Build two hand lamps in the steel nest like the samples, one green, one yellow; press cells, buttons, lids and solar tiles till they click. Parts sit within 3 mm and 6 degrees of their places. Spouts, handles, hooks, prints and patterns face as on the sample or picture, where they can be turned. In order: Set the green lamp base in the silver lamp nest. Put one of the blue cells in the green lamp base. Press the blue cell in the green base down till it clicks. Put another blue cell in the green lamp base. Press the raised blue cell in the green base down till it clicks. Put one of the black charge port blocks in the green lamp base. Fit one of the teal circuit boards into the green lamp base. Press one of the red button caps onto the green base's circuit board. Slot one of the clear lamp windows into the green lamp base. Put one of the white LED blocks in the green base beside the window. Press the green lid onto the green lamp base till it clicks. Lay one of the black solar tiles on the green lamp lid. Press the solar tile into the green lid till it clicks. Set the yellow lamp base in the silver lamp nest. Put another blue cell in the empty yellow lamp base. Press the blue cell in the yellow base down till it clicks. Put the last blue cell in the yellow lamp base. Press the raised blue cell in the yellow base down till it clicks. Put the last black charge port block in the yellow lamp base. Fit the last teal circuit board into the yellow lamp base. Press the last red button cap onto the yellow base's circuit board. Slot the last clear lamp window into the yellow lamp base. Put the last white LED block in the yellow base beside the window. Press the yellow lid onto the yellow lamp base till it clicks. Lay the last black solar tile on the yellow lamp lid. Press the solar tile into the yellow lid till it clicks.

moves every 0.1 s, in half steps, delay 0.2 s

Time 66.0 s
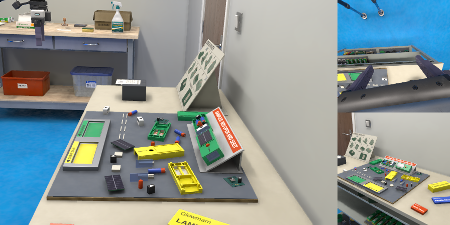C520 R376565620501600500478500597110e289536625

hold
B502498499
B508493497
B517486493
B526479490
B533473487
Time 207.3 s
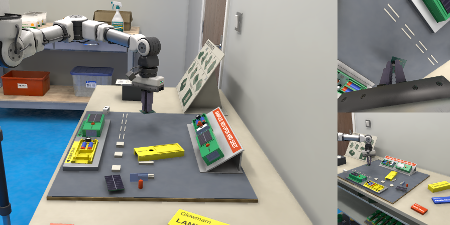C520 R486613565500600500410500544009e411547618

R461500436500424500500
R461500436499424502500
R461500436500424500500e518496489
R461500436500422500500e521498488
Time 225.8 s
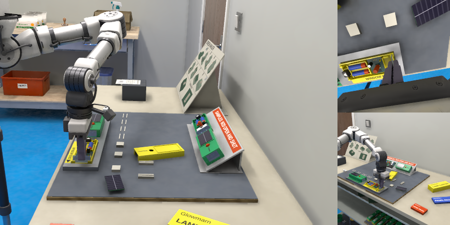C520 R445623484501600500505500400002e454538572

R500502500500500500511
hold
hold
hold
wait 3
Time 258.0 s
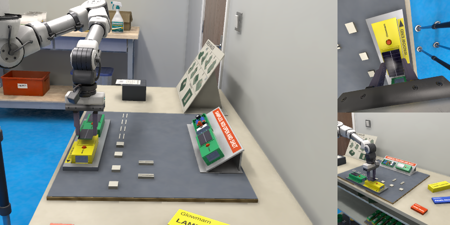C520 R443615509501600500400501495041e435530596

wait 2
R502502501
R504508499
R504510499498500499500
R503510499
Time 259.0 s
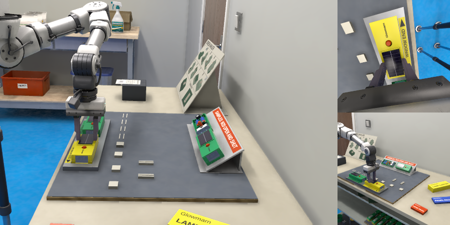C520 R444618508501600499400501495041e436533596

R500502500500500500506
hold
hold
hold
R500496500
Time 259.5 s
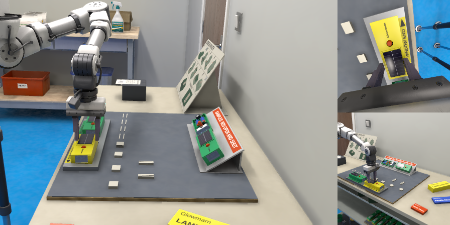C520 R444618508501600499400501495050e436533596

R500490500
R500490500
R500494500
hold
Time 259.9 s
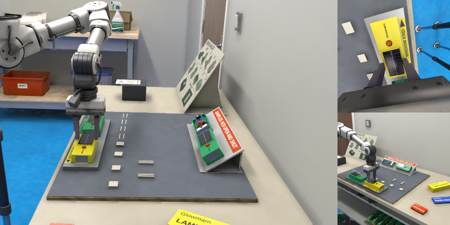C520 R444617508501600499400501495047e436532596

R500498500
R500498500500500500469
R500500500
hold
hold
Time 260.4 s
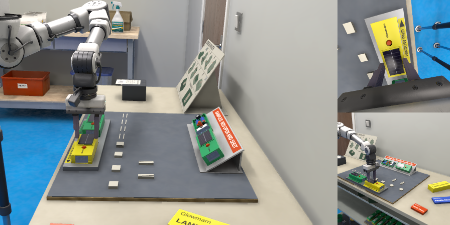C520 R444616508501600499400501495047e436532596

hold
hold
hold
R500508500
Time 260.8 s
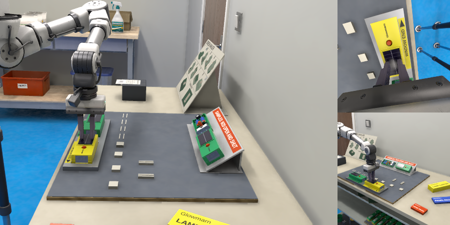C520 R444617508501600499400501495016e436532596

R500516500
R500520500
R500522500
R500526500
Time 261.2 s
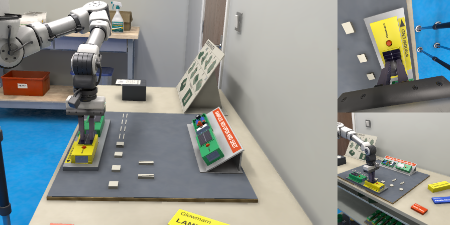C520 R444618508501600499400501495016e436532596

R499530502
R500530500
hold
hold
R500508500
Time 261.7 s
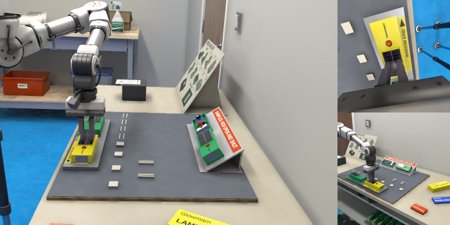C520 R444618508502600499400502495016e437533596

R500486500499500502540
R500454500499500502540
R498424499500500500540
R498416499501500498540e484492516
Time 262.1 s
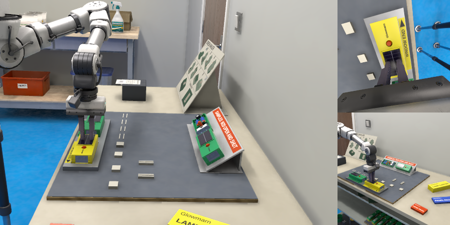C520 R444616508501600499400501495016e436532596

R500422500500500500540e488508517
R502436501499500502540e490500511
R500448500500500500540e490486503
R498470499500500500540
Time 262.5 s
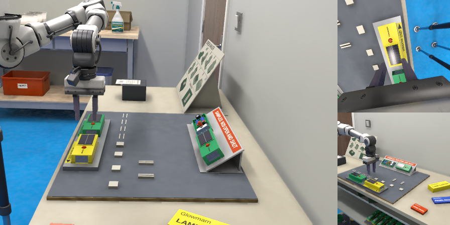C520 R444600508501600499400501495047e432530599

R500490500500500500540
R502500501500500500527
hold
hold
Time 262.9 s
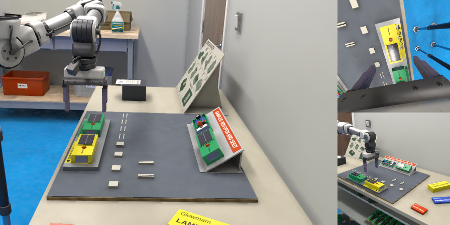C520 R444594508501600498400501495105e431528599

hold
hold
hold
hold
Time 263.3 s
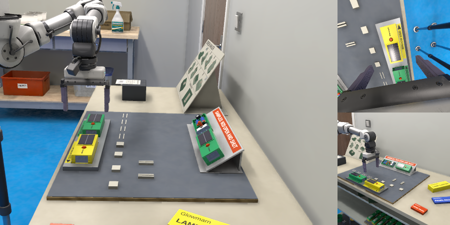C520 R444594508501600498400501495110e431528599

hold
hold
hold
hold
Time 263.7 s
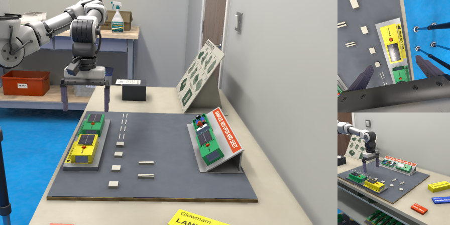C520 R444594508501600498400501495110e431528599

done
